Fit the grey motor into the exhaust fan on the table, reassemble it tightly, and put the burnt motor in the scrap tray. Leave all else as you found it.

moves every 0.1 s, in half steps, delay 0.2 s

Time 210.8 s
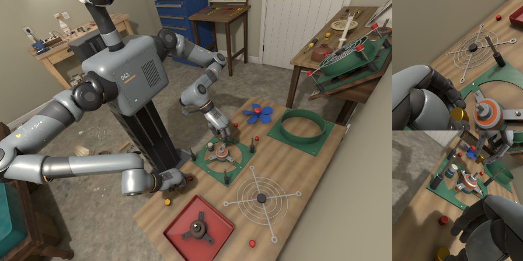C546 R447666334500600500580500560029t517524624i526570624m506570624r487540566e350576317 L491653378500600500421500562015t516469623i525438624m506436624r486457556e502625475

L463550470500476500500e466528446
L475550480500484500500e474520469
L485542487500492500500
L493524494500496500500
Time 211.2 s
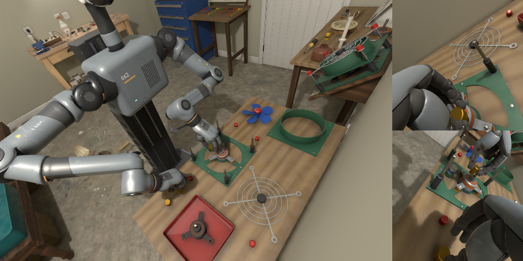C546 R447666334500600500580500560029t517524624i526570624m506570624r487540566e350576317 L482660370500600500411500545015t516469623i525438624m506436624r486457556e497630464

L500508500
hold
hold
L501506502
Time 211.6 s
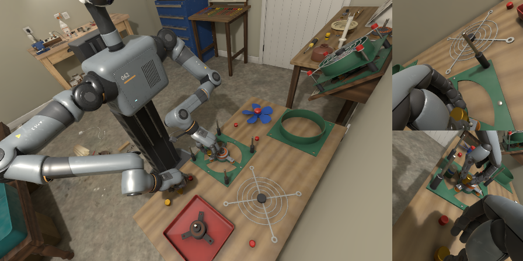C546 R447666334500600500580500560029t517524624i526570624m506570624r487540566e350576317 L480666369500600500409500541015t516469623i525438624m506436624r486457556e494632462

L503512503
L503516503
L501518502
L499518502
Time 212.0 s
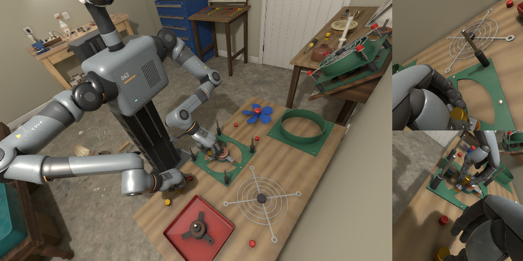C546 R447666334500600500580500560029t517524624i526570624m506570624r487540566e350576317 L481667369500600500409500541015t516469623i525438624m506436624r486457556e494632463

L500514500
hold
hold
hold
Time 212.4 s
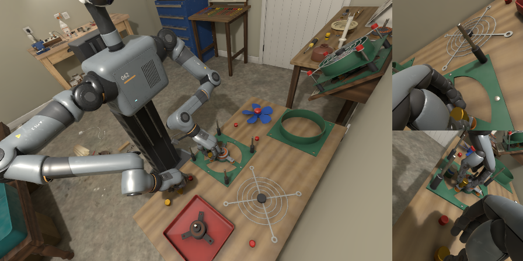C546 R446666334500600500580500560029t517524624i526570624m506570624r487540566e350576317 L481670369500600500409500541015t517469623i525438624m506436624r486457556e493633463

L501504502500522500500
L501502502500550500500e537470536
L503502503502576501500
L503504503502596501500e562432560
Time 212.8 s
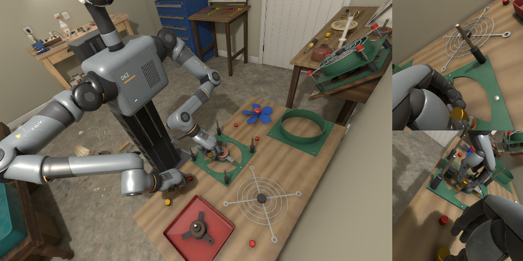C546 R446666334500600500580500560029t517524624i526570624m506570624r487540566e350576317 L481670369500600500412500547015t517469623i525438624m506436624r486457556e495632465

L501502502500606500500
L501502502500608500500
L501502502502608501500e559398513
L501502502501606502500
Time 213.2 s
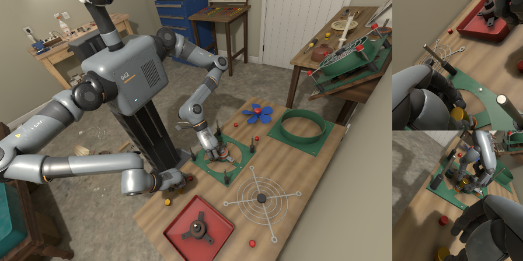C546 R447665334500600500580500560029t517524624i526570624m506570624r487540566e350576317 L481670370501600500461500592015t517469623i525438624m506437624r486457556e507618476

L504500501501594502500
L502500501499580502500
R498500499 L502500499499572502500
L504500499500570500500
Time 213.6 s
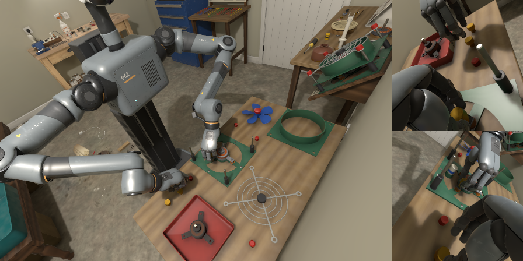C546 R447666334500600500580500560029t517524624i526570624m506570624r487540566e350576317 L481671370500600500543499590015t517469623i525438624m506437624r486457556e520591471

L502500499500570500500e496506457
R502500501 L502500499502570501500e489538466
L502500501500566500500
L502498501500554500500t501479493i499511496m500510496
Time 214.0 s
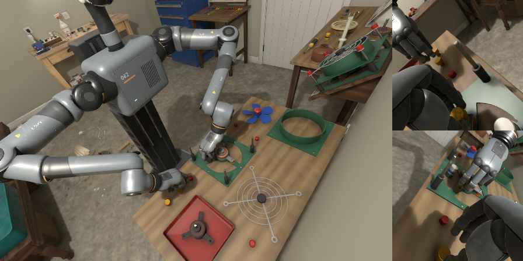C546 R446666334500600500580500559029t517524624i526570624m506570624r487540566e350576317 L481671371500600500583500556015t518469623i525438624m506437624r486457556e520589461

L501496498500528500500t500493498i500504499m500504499
L501494498500504500500t500501500i500499500m500499500
L500494500500492500500t500501500i500499500
L500494500500488500500t500501500i500498500m500498500
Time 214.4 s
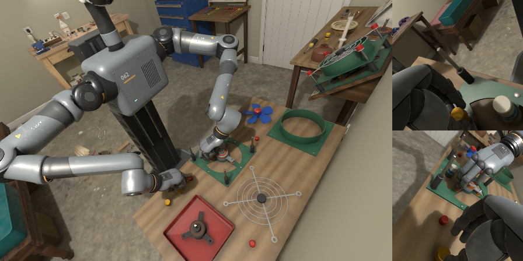C546 R446666334500600501580500560030t517524624i526570624m506570624r487540566e350576317 L482671370500600500596500529017t518470623i525437624m506436624r486457556e518591457

L500496500500474500500t500502500i500498500
L498498499500458500500t500505500i501495500m500495500r500501502
L497496495500452500500t500509500i501491500m500492500r500501505e507482525
L498494493500454500500t500507500i501493500r500503506
